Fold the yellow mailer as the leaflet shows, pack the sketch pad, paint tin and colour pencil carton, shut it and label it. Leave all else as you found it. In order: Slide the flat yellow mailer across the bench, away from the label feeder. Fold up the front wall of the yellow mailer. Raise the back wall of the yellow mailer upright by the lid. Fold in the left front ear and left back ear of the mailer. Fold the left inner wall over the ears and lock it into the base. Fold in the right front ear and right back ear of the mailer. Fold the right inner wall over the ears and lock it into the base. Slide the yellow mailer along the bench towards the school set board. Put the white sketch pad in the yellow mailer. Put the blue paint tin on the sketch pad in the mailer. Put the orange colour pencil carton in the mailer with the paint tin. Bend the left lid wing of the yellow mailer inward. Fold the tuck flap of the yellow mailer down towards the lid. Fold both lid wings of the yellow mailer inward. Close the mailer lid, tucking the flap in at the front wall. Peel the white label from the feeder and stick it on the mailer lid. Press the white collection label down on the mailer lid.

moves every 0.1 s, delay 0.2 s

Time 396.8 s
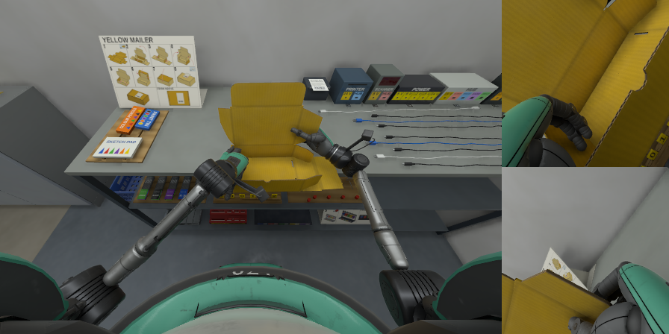C553 R534590358402482506504508600000t522540622i517552624m505553624r487554621l474554609e575597247 L487614326488598517459510410084t517531614i521428623m506437627r484365607l463377586e419597247 E500550

L494501501498520496500m497498498
L494500501498519497500m497494499
L495500502498519497500m498494499
L495501502497520497500m501494499
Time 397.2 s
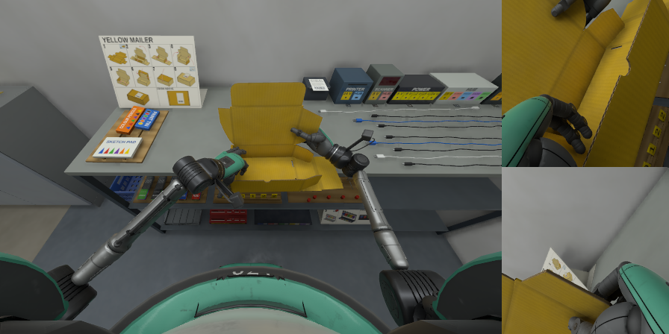C553 R534590358402482506504508600000t522540622i517552624m505553624r487554621l474554609e575597247 L485614326498598518436513424083t517531614i521428623m503439625r484365607l463377586e408592247 E500550

L495501503497520498500m503498500
L495501504497520499500m503503501
L496501504497520499500m503506501
L495501504496520500500m502506501
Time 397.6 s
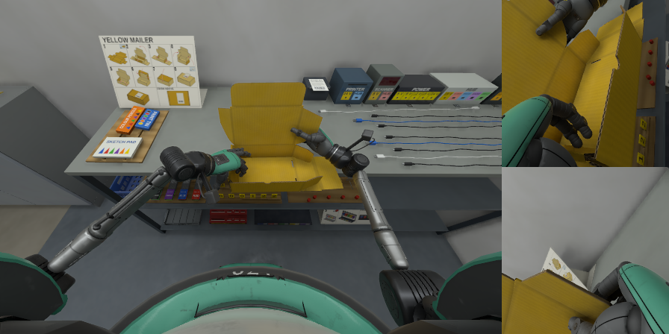C553 R534590358402482506504508600000t522540622i517552624m505553624r487554621l474554609e575597247 L484614326506599515418513444087t517531614i521428623m503431624r484365607l463377586e400586251 E500550

L496502504496520500500m501506501
L496502504496520500500m499507500
L496502504496520500500m498509498
L496501504496520501500m498508496
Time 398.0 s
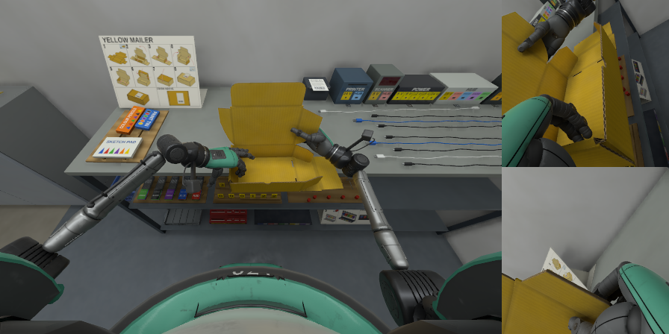C553 R534590358402482506504508600000t522540622i517552624m505553624r487554621l474554609e575597247 L483614327509599509406512468084t517531614i521428623m506435627r484365607l463377586e398581258 E500550

L498501504497516500500m498504497
L499501503498509500500m498500498
Lm498497498
Lm500495499
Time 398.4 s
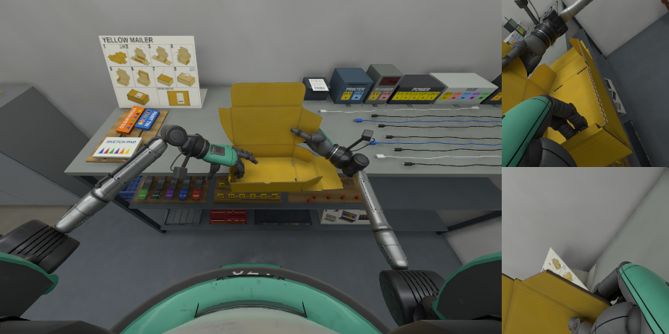C553 R534590358402482506504508600000t522540622i517552624m505553624r487554621l474554609e575597247 L482614328510599501401510493082t517531614i521428623m504439625r484365607l463377586e401579265 E500550

L499500501m502496499
Lm503499500
Lm503504501
Lm503506501
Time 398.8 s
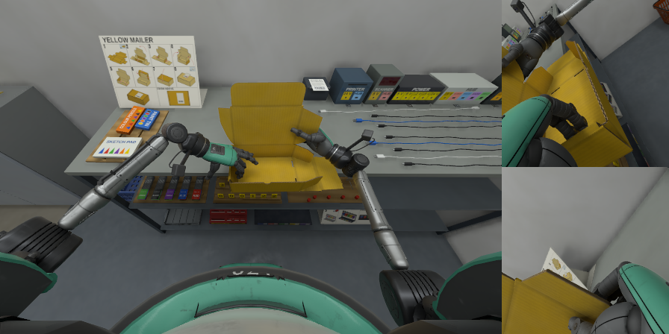C553 R534590358402482506504508600000t522540622i517552624m505553624r487554621l474554609e575597247 L482614328510599500401510496086t517531614i521428623m503432624r484365607l463377586e401579266 E500550

Lt499498502i500506501m501503501r502509507l501502502
Lt498490506m499499500r503511508l504507508
Lt498482508i500506501m498498499r502512507l505506506
Lt497482505i500506500r499512507l502507507
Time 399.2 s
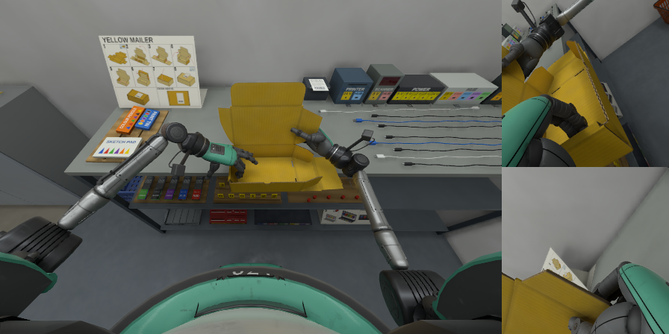C553 R534590358402482506504508600000t522540622i517552624m505553624r487554621l474554609e575597247 L482614328510599501401511495082t517529615i521430623m506434626r484367608l463378587e401579266 E500550

Lt497474505i500501501r496513506l497510508
Lt497470504m499507501r496513505l496511508
Lt499472502i500506500r498513504l496511507
Lt502473499i500506500m500507500r500513504l497512506
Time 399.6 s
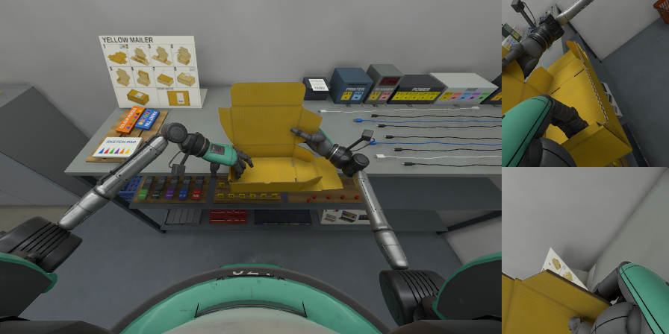C553 R534590358402482506504508600000t522540622i517552624m505553624r487554621l474554609e575597247 L482614328510599500401510495057t514505624i521434625m504432625r484384619l466389598e401579266 E500550

Lt503479498i500506500m500508499r501513503l497512505
Li500506500m500509498r501513502l499512505
Li500506500m500510497r502513501l502511503
Li500507499m501511495r502513501l504511503
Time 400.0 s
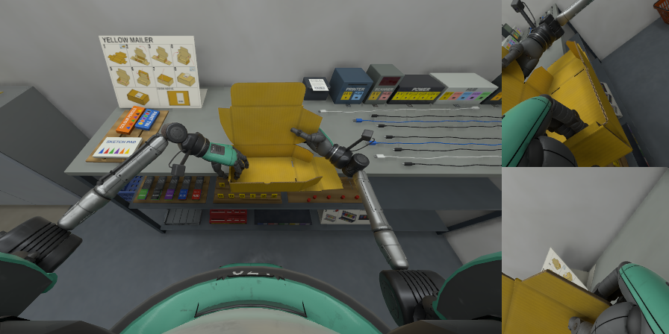C553 R534590358402482506504508600000t522540622i517552624m505553624r487554621l474554609e575597247 L482614328510599500401510495018t514471625i521438626m504438627r483401624l462405607e401579266 E500550

Li499507498m501510495r502513500l504511502
Lt500498500i499505498r501513499l504511501
Lt500496499i499500499m501506496r501513498l504511501
Lt500493498i499496500m501504497r501512498l504510500
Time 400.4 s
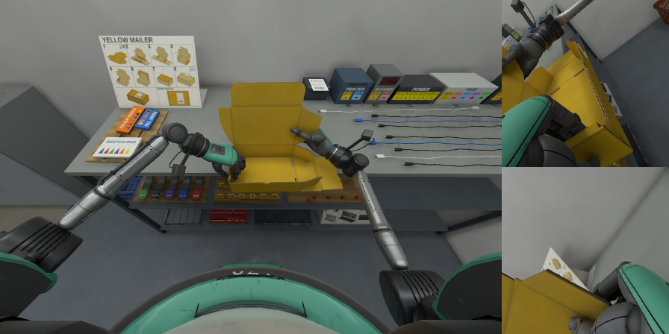C553 R534590358402482506504508600000t522540622i517552624m505553624r487553621l474554609e575597247 L482614328510599500401510496008t515466625i521443626m504443626r485418625l465419611e401579266 E500550

L498501501i499495500m501502497r501511498l503508499
L499501501500501500500t500494498i500496500m501502498r501510499l502505499
L500501501t501494498i501500500m500503498r501507499l502504499
L500501501500501500500
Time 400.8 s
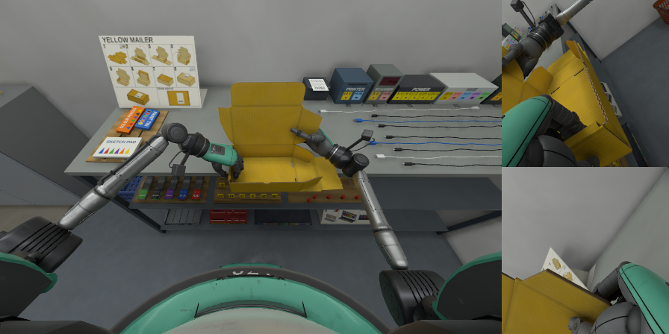C553 R534590358402482506504508600000t522540622i517552624m505553624r487553621l473554609e575597247 L482615328510599500401510496008t515464624i520440625m505441625r486434623l470433611e401579266 E500550

L500502501
L500503501499500500500t499504502i500502500m499503501r501504499l501503499
L500504501498500499500t499506502m498504501r501505498
L499505501497500499500t498506502m498505501r501506497
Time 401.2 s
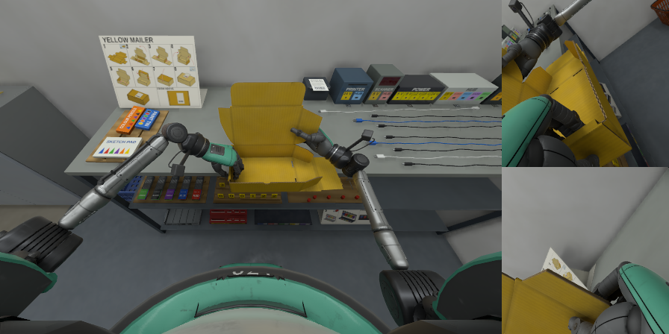C553 R534590358402482506504508600000t522540622i517552624m505553624r487553621l473554609e575597247 L482615328510599500401510497008t516463624i521440626m505440625r487440622l472437610e401579266 E500550

L499505502497500499500t499502500i500501500m499505499r501506497
L499505502497500499500t500498499m501504498r500505498
L498506502497500499500t501496499m502501498r500503500
L497506502496499500500m502497499r499500501
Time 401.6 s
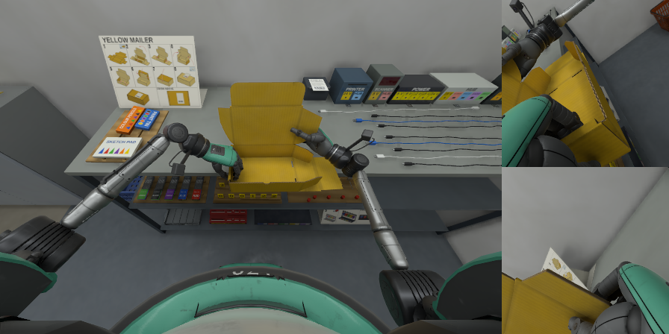C553 R534590358402482506504508600000t522540622i517552624m505553624r487553621l473554609e575597247 L482616328512599497401512497011t514468625i521441626m502444626r488443620l473439609e402580266 E500550

L498505502496499500500t501497499m502495499r499498502
L499505502496500499500t501496499m502496499r499498502
L499505501497500499500
L499504501t501497499i500501499m499501500r501500500
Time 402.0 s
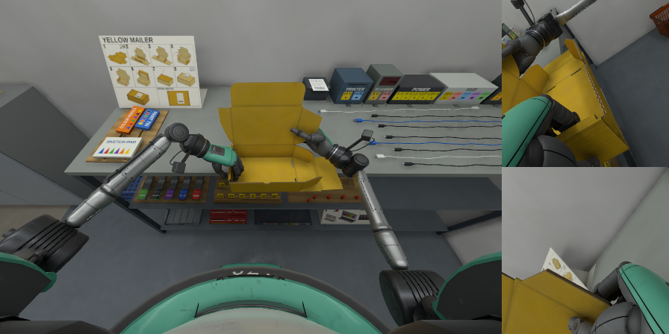C553 R534590358402482506504508600000t522540622i517552624m505553624r487553621l473554609e575597247 L482618328513599493401513496009t515465624i521441626m505440625r487441622l473439609e403580267 E500550

L500503501499499500500i500502499m498503501r502502498l499501499
Lt501499500i500503499r502501498
hold
hold
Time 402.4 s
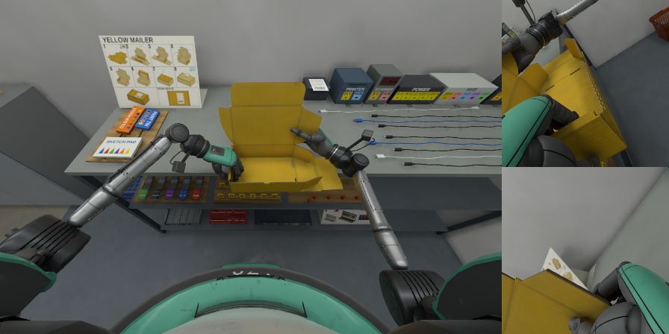C553 R534590358402482506504508600000t522540622i517552624m505553624r487553621l473554609e575597247 L482619328514599490401513496008t515464624i521441625m504440625r488440622l472439609e404580267 E500550

L500502501498500499500t500495498m500502499r499500500l500500501
L499503502497500499500t501483494i499508497m500505498r499501499
L499503502497500499500t503473489i499513495m501507497r499503499l501502500
L500503502497500499500t503472487i499515494m501508497l501503499
L500504502496500499500m501508496l500503499
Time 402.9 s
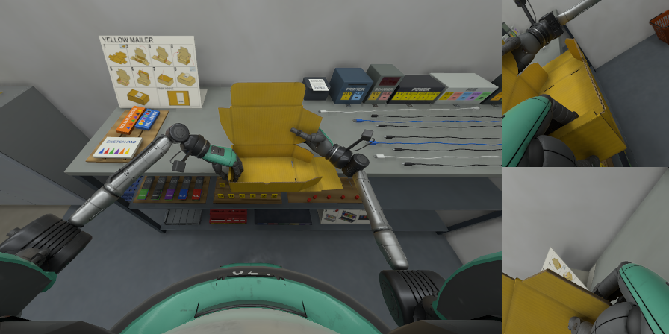C553 R534590358402482506504508600000t522540622i517552624m505553624r487553621l473554609e575597247 L482619328514598488401514496005t515463624i521443625m504442625r488440621l472439610e404581268 E500550

L501504502496499499500r501504499
hold
hold
L500505502495499500500t503475488i500513494m500507497r500503499
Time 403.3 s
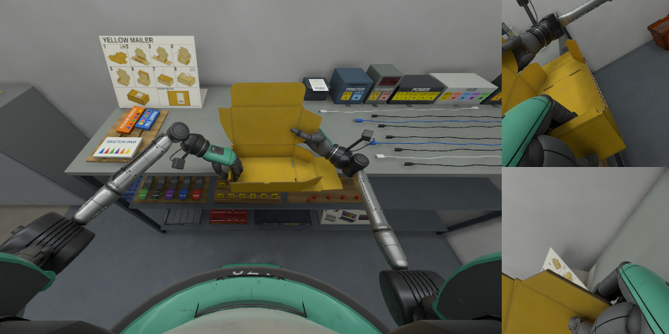C553 R534590358402482506504508600000t522540622i517552624m505553624r487553621l473554609e575597247 L481619328516598484401515496003t515461624i520443625m505442625r487441621l473439609e405581269 E500550

L500507503491499500500t502478491i500512496m500506498r500502499
L500508503489499499500t502481492i499510496m500505498l499501500
L500509503488499499500t502482493i499509497m500504499
L500510503488498499500t501483494i499508497r500501500
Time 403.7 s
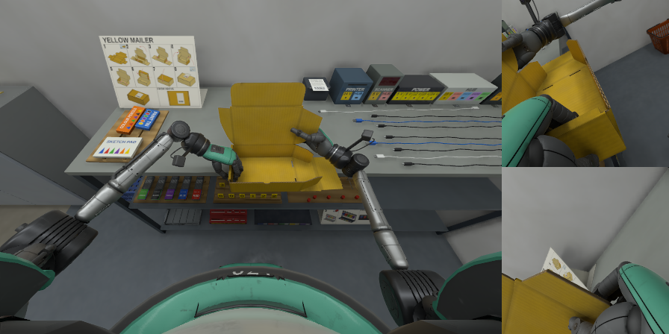C553 R534590358402482506504508600000t521540622i517552624m505553624r487554621l473554609e575597247 L482619329516597480401515495004t516462624i521443625m504443624r488441621l473440609e407581270 E500550

L499511503487498499500t501484494i500507497m500503499
L499513503487497499500l500501500
L498513503487497499500
L498514503489497499500t502484494l500501500
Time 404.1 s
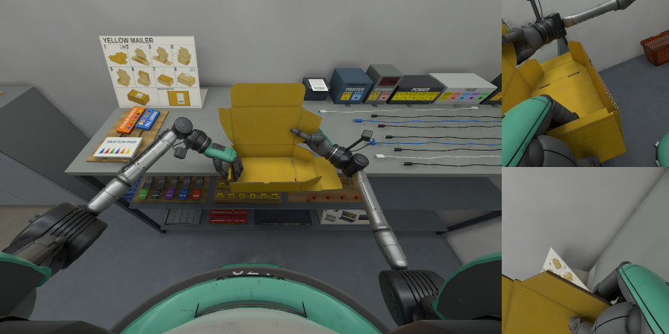C553 R534590358402482506504508600000t521540622i517552624m505553624r487554621l473554609e575597247 L482619329516594468401515494004t515463624i521444625m504443624r488442621l472440609e410580274 E500550

L498514503490497499500i499505498
hold
Lt502484495
hold
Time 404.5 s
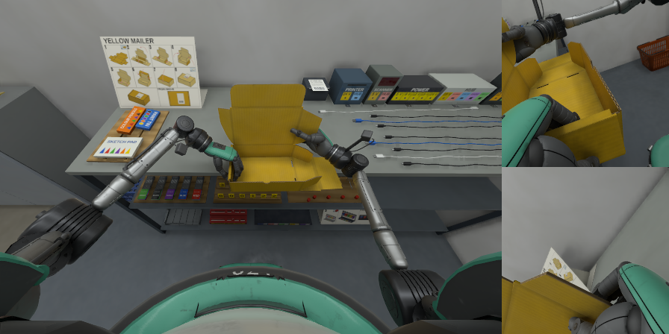C553 R534590358402482506504507600000t521540622i517552624m505554624r487554622l473555609e575597248 L482619330516592465401515494005t515464624i521444624m504444624r488442621l473440609e412580276 E500550

L498514503
L498516503
L498517503i500505498
L498518503
L498519503
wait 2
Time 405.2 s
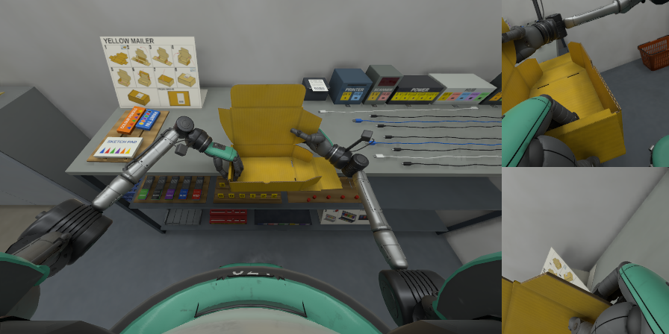C553 R534590358402482506505507600000t521540622i517552624m505554624r487554622l473555609e575597248 L482620330516592466401515494005t516464624i520445624m504444624r488442621l473440609e412580276 E500550

L498517502487496499500
L498517503486496499500
L497516503485496498500
L497516503484496498500
L497516504483496498500
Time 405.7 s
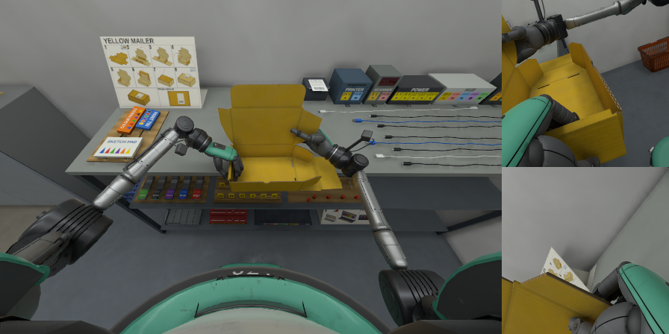C553 R534590358402482506505507600000t521540622i517552624m505554624r487554622l473555609e575597248 L482620330517592465401516494005t515465624i520445624m504444624r488442621l473440609e412580276 E500550

L497516504483496498500
Rt498523489i503486494r501495498
hold
Lt503482494
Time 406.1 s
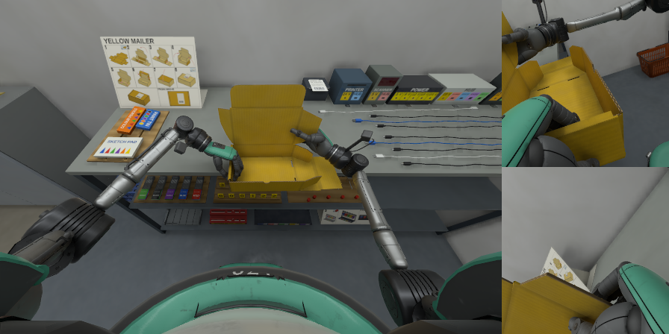C553 R534590358402482506505507600000t521540622i517552624m505554624r487555622l473555609e575597248 L482619330519590461402518494006t514466625i520445624m504445624r488442621l473440609e413580277 E500550

hold
hold
L497515504489496500500t504474490i500508497m500503499r500501500l499501500
Ri497485493 L497513503492496501500t505468486i500511495m500505498r500502499l499502500
L497510502495497502500i500511495
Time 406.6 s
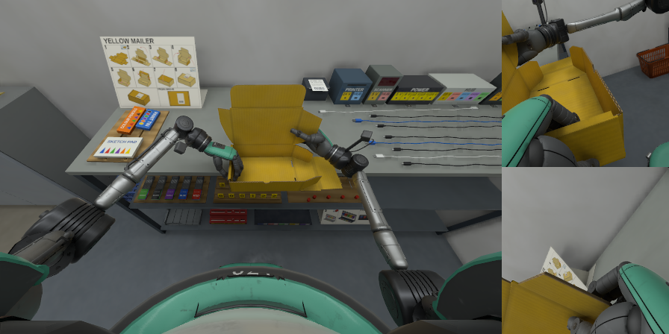C553 R534591358402482506504507600000t523540623i523552624m505554624r487555622l474556609e575597248 L482619330519590462402518494006t514466625i520446624m504445624r488442621l473440609e413580277 E500550

L498508502497497502500r500502500
Rt495525488i492484492l499498500 L498505501500497501500r500501500l500502500
Ri492483491 L499503500502498500500i498512495r500502499
L499503500501498500500m500506497r500503499
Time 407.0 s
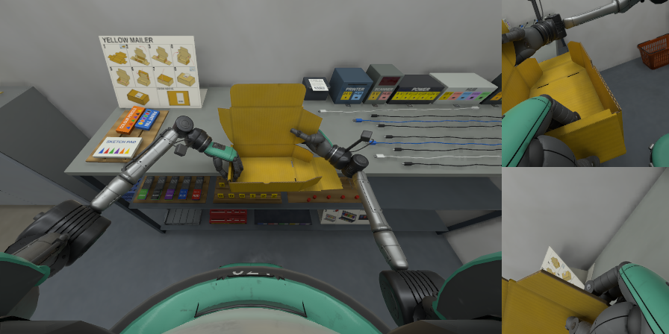C553 R534591358402482506504508600000t525539623i527551624m505553624r487553621l474554609e575597247 L482619329515593466401514494004t516464624i522445624m504444624r488443621l473441609e411580275 E500550

Ri498484492l501498499 L499503501
Ri500486493
Rt495524488i501487494 Li499513495l501503499
Rl500500499
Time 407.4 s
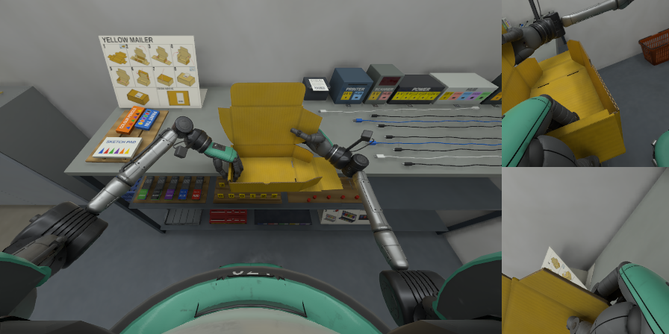C553 R534591358402482506504508600000t524540623i517552624m505553624r487553621l474554609e575597246 L482619328514594469401513494004t515463624i521445624m504444624r487443621l472441610e410580274 E500550

Ri500486493
hold
Ri502486494l500501500
hold
R499505500 L499502501
R499499499t494523489i497483492l498501500 L499500500
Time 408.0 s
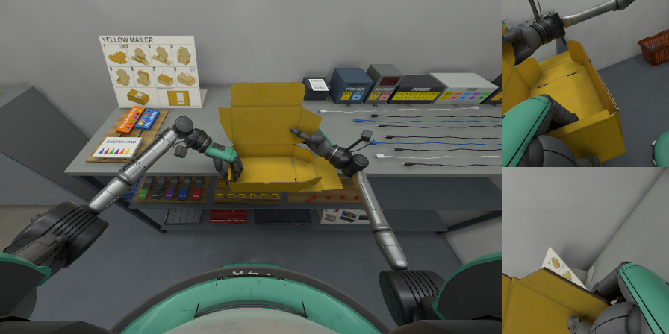C553 R534591358402482506504508600000t524540622i520553624m505553624r487553621l474555608e575597247 L482619328514594468401513495004t515463624i520445624m504444624r487443621l472442609e410580274 E500550

R497497500i497482491 L498499502
R494497503 L495499505500499499500
R493499506500501500500 L492499508
R492500506t497523489i499485493r501495498 L491499509
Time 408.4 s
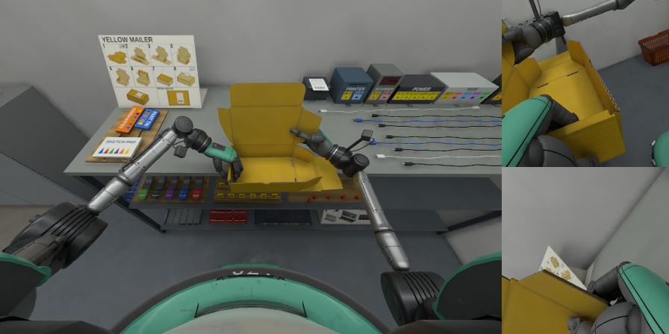C553 R534591357402483506504509599000t522540623i523552625m505553624r487554622l473556608e576596245 L482619328514594468401513494004t515463624i520445624m504444624r487443621l472442609e410580273 E500550

R492500506 L491499510
R492501506499500499500t499523489i502487495 L492499510500500499500
R493503505 L494500508t503471487r501504498l501501500
R496505502 L496503505
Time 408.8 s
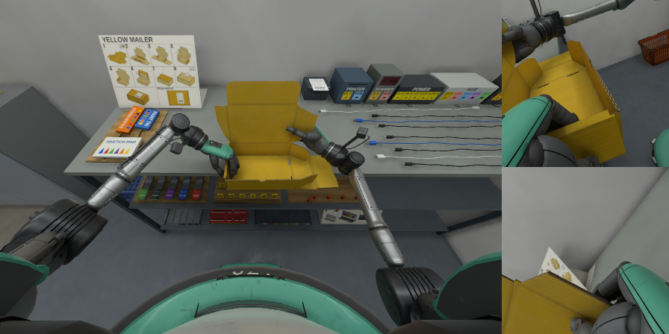C553 R531590360402482507505508599000t519541622i517553624m504554624r487554622l473556608e574597248 L478619331514594468401513495004t515464624i520445624m504444624r487443621l472442609e410579275 E500550

R498506500499500500500 L499504502
hold
R499506500 L500504501
Rt500523489i502486494
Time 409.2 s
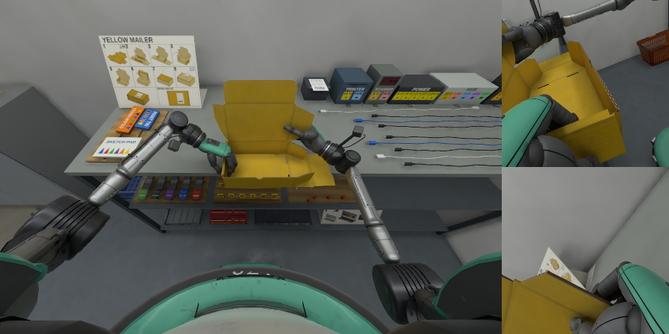C553 R529591361402483507506508599000t520541622i518553625m505554625r487554622l473557608e573597250 L477619333515593468401514496004t515464624i520445624m504444624r488444621l472442610e411578276 E500550

hold
Ri501485493 Lt502473488i501512495m501505497r500503499
Ri498482491 L499506501496498500500t501476490i501510496m501504498r500502499
Ri497481491 L499508502493498499500t501479491i500509496
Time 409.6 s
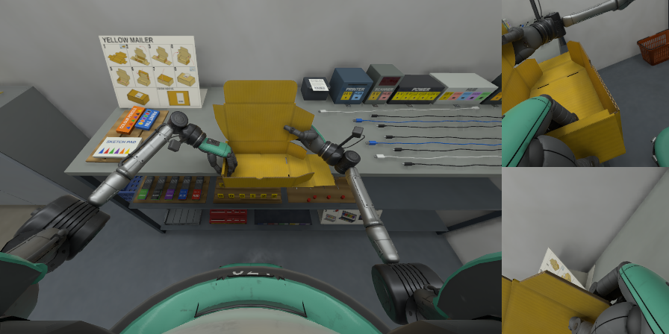C553 R529591361402483507506508599000t521541622i522553625m505554625r487554622l473557608e573597249 L477619333515594468401514496004t515464624i520445624m504444624r488444621l472442610e411578276 E500550

Ri496481490 L498511502491498499500t500481492i499507497
Ri497482491l501500500 L498513502490497499500t500482493i499506498m500503499r500501500l499501500
Ri499484493 L497514501491497499500t502481493m500502499
Lt502482494l500502500
